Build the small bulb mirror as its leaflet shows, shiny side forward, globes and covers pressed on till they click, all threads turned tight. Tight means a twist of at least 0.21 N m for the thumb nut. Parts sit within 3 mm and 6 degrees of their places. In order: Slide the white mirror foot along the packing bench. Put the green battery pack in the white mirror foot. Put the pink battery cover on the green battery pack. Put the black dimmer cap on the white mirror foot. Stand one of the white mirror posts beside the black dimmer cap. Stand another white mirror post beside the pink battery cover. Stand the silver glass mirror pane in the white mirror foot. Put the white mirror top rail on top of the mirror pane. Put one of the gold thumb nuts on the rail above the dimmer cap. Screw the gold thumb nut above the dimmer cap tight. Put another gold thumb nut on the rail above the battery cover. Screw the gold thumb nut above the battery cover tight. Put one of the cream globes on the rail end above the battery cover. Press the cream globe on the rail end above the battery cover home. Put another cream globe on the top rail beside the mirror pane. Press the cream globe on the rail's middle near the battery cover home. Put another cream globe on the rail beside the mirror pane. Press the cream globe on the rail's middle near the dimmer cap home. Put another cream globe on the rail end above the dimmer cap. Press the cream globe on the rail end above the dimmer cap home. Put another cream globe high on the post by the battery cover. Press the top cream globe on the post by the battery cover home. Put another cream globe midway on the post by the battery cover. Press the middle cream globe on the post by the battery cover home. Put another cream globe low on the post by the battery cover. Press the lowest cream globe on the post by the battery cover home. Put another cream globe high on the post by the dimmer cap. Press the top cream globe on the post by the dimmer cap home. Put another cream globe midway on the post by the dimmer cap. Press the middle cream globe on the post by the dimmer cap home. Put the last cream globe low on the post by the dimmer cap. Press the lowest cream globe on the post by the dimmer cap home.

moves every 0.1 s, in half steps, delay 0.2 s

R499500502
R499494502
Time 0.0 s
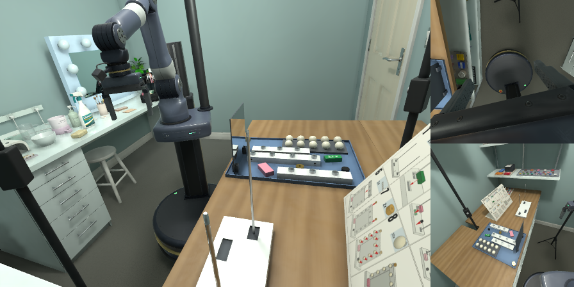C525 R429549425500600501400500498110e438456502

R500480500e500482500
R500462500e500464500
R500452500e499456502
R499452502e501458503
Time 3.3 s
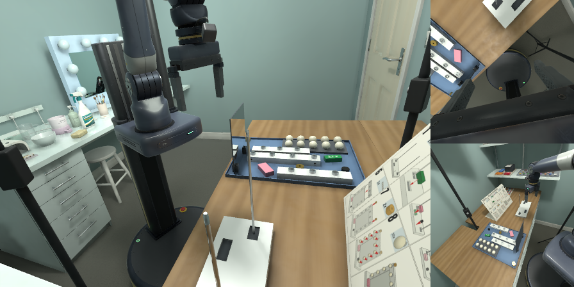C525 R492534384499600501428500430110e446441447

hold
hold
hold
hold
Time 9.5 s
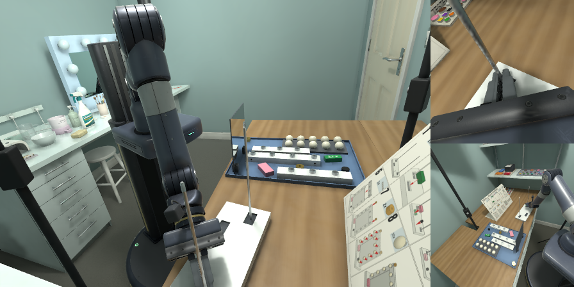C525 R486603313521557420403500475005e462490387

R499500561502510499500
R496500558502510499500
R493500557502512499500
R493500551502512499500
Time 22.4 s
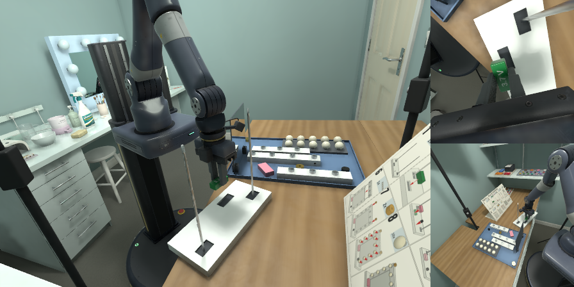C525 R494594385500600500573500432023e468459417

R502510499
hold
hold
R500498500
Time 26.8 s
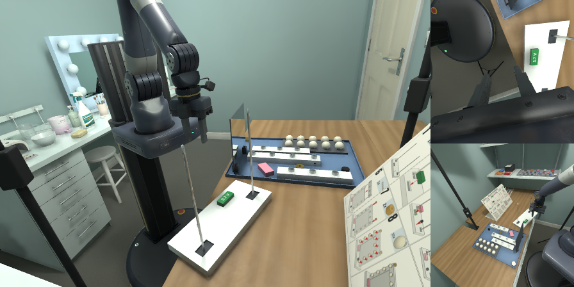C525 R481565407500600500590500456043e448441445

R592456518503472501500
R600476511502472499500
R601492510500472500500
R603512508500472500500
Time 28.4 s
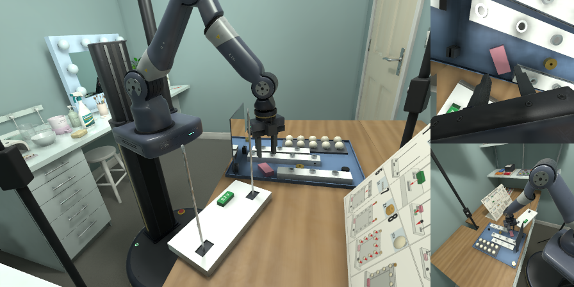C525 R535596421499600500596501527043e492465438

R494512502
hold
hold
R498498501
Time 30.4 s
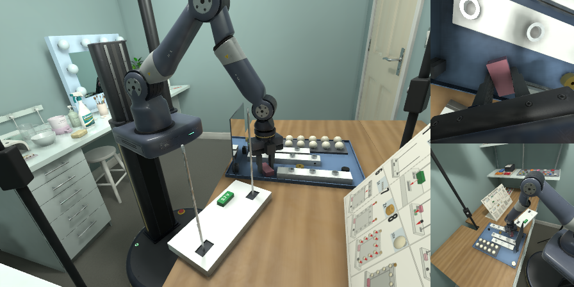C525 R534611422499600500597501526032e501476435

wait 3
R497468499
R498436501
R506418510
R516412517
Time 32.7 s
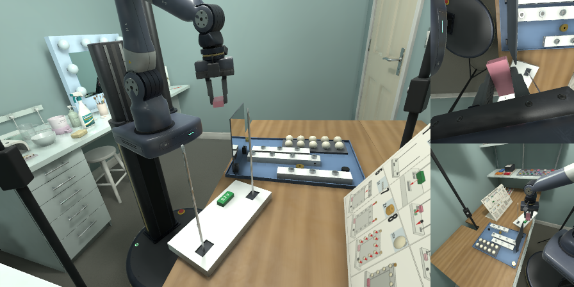C525 R497545424500600501599500487031e438438460

R423524454499536503500
R433538447498538501500
R450552443498538501500
R469564441498536501500
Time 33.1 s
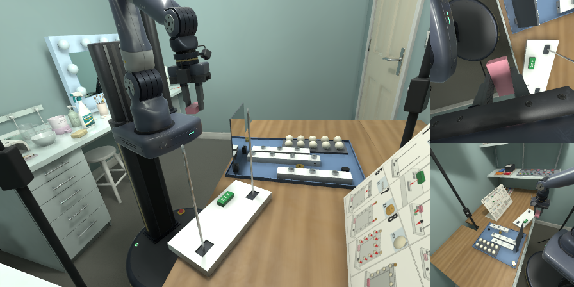C525 R479547416500600502592501460031e432438464

R490576439498524501500
R508584441498512501500
R527588444500506500500
R541586447
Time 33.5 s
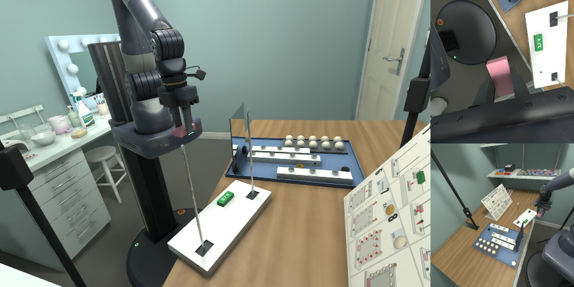C525 R472560404500600501579501439031e441439450

R549584452
R556582458
R562580462
R562570466
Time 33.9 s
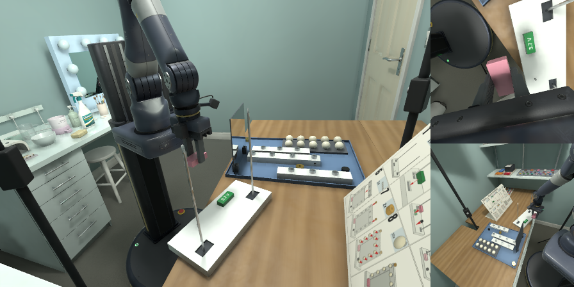C525 R480579393500600502577501437031e456448428

R552558474
R540544481
R523526488
R508508494
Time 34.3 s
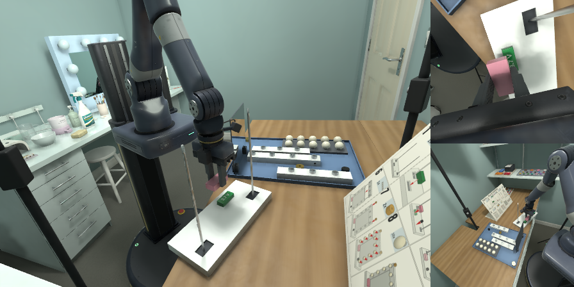C525 R493595385500600502577501437031e469461416

R502500499
hold
hold
hold
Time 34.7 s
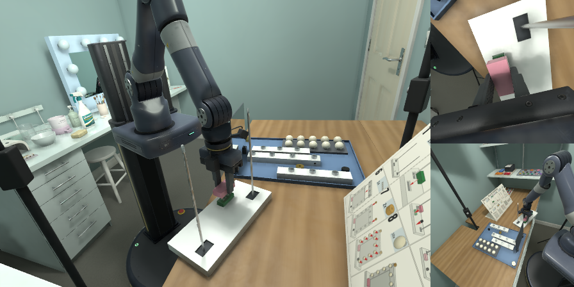C525 R497598384500600501577501437031e472464413

R498518501498500501500
R496534502
R498534501
R497526499
R498514501
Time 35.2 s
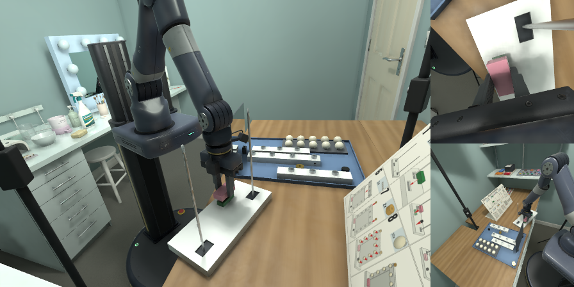C525 R496602384500600501578501437031e474466412

hold
hold
hold
R498506501
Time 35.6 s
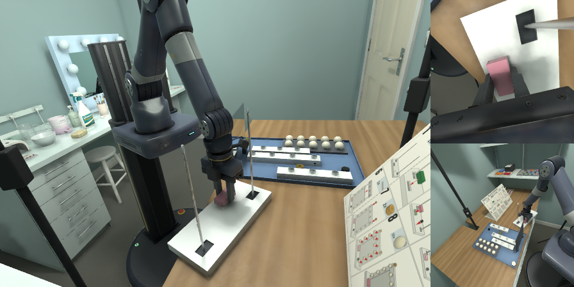C525 R496606384500600500577501437031e475469410

R498514501
R498518501
R498522501
hold
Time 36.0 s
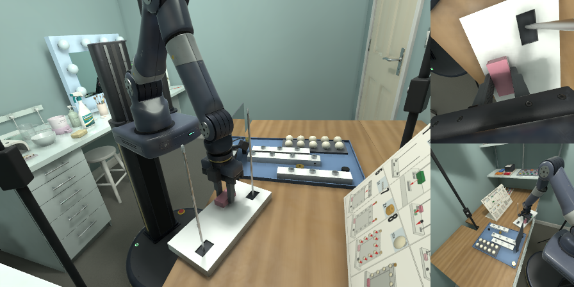C525 R496607384500600501578501437031e476470409

R496520502
R496508502
R496496502
R496492502
hold
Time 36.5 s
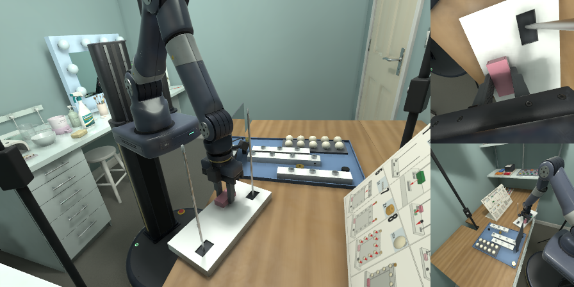C525 R496607384500600500578500437031e476470409

hold
hold
R498492501500500500512
hold
hold
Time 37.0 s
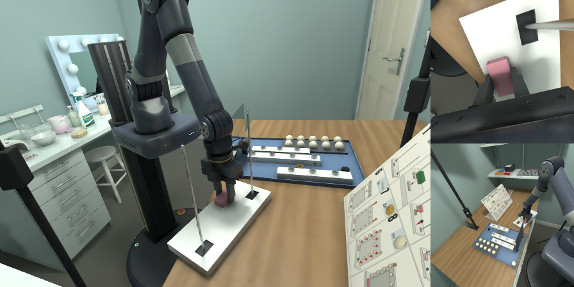C525 R496607384500600501578501437031e475470409

hold
hold
hold
R498480501
R498444501
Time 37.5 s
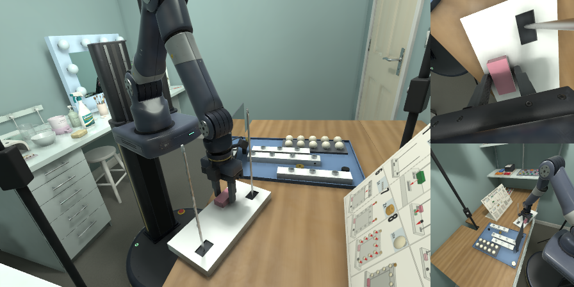C525 R496606384500600501578500437043e475469410

R482426509
R453432528
R433436543
R435432546
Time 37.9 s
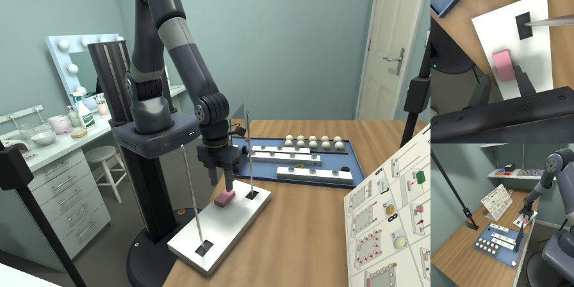C525 R494594385500600500578500437043e471462415

R453424548500504500492
R475416549502512499500
R507414545503518497500
R539418538502524495500
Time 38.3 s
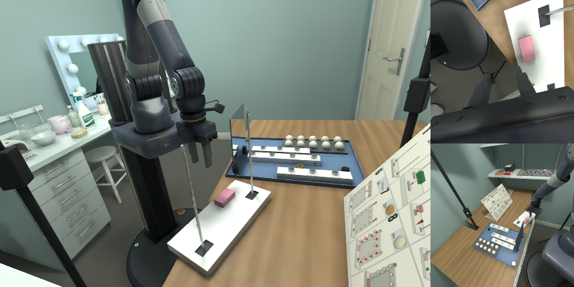C525 R482579395501600500576500435038e457449428

R566430529504526494500
R586442519504528494500
R596454513504528494500
R599464509503526492500
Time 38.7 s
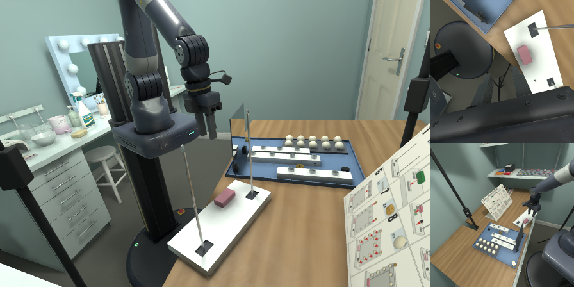C525 R492562403504600501563498422035e450441444

R604472505503528492500
R605480502501528493500
R605488502501526493500
R604492501503526492500
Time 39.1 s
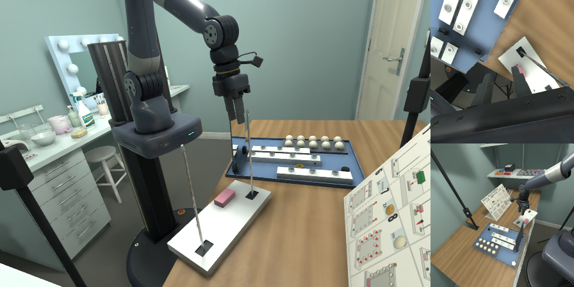C525 R514555405509600502545497411035e455443445

R605498498503526492500
R603504499501526493500
R605512498501528493500
R601518498501528491500
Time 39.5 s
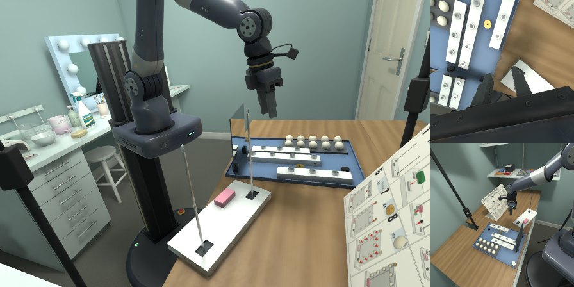C525 R537554405514599501526497404035e467447442

R601524498503526490500
R599530498503526492500
R594540498501528493500
R592550499501528491500
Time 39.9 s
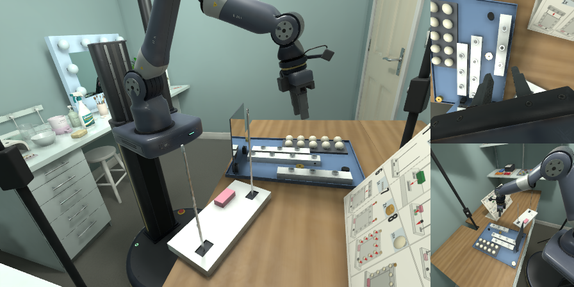C525 R560558405518598499505498400035e481456439

R584558500501526491500
R578566500501526493500
R566574503501522493500
R554584506500514496500
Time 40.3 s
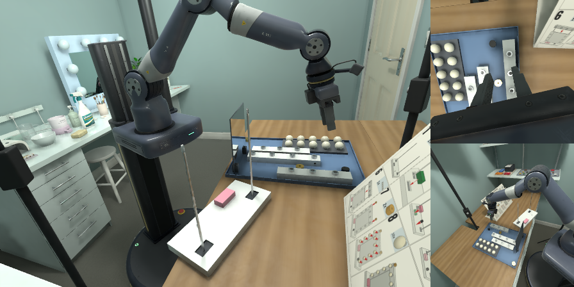C525 R580570406522597496484499401035e496470436

R544590506
R532592509
R518582508
R507568508
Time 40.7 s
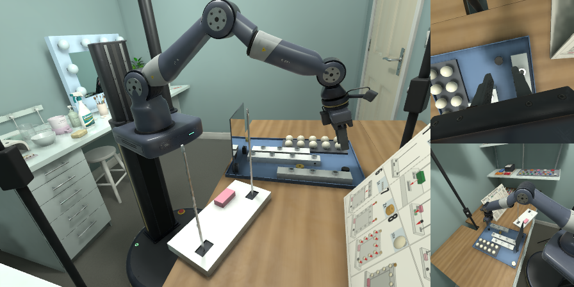C525 R592589407523597494475500403035e508487436

R502544506
R500522504499500498500
hold
hold
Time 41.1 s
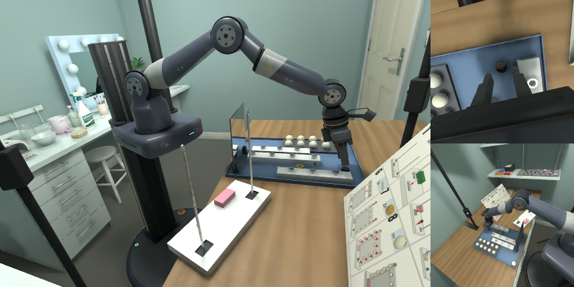C525 R595602409524597494476500403035e513498435

R497498499
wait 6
R496496500
hold
hold
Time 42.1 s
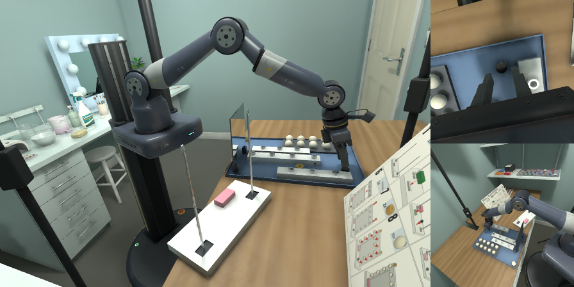C525 R595603409524597494476500403035e513498435

hold
R504516500
R512534497501500497500
R512538497
